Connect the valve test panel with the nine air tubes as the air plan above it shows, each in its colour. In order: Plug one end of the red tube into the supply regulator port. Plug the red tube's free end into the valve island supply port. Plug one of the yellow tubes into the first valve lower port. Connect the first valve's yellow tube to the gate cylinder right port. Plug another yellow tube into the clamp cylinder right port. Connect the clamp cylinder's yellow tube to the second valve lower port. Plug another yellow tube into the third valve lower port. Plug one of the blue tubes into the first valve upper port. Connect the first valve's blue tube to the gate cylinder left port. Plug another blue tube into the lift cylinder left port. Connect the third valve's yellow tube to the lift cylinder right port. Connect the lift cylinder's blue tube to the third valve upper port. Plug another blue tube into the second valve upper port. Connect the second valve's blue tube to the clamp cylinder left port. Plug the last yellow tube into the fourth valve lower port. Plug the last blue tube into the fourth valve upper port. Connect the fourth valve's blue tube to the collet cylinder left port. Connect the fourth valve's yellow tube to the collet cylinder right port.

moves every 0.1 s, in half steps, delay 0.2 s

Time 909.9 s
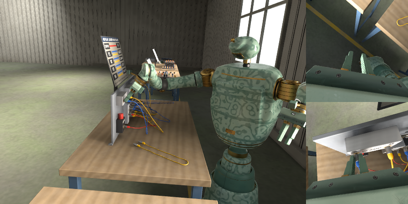C516 R461594554444583504507500600013e514580614 L631601450462591484463500593025e723562461

R479496504
R479496504501502506500
R479496504501504506500
R479496504499504504500
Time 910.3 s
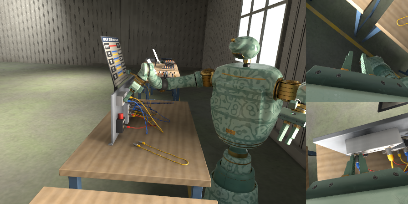C516 R461594554444583504507500600013e514580613 L632601450462591484463500593025e723562461

hold
R479496504499502504500
R481496504
R487498503
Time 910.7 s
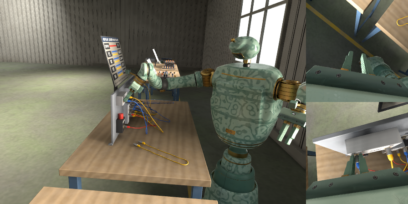C516 R461594554445583504507499600012e514580613 L632601450462591484463500593025e723562461

R495498503
R503498503
R504498501
hold
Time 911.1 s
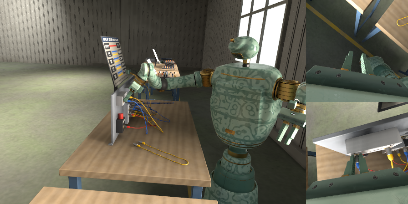C516 R461594554444583505508500600012e514579613 L631602449462591484463500593025e723562461

hold
hold
R504498501500500500510
hold
hold
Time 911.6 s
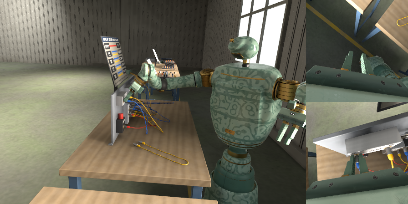C516 R461594554443582505508500600012e514580614 L631602450462591485463500593025e723562461

R500498502
hold
R502502500
R504504501500498502500
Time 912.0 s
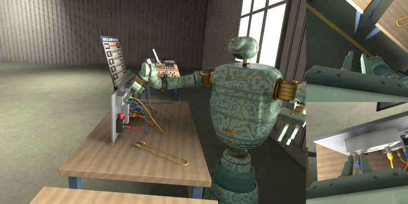C516 R461594554443582505508500600022e514580614 L631602450462591485463500593025e723562461

R506504501499498504500
R504504501
hold
hold
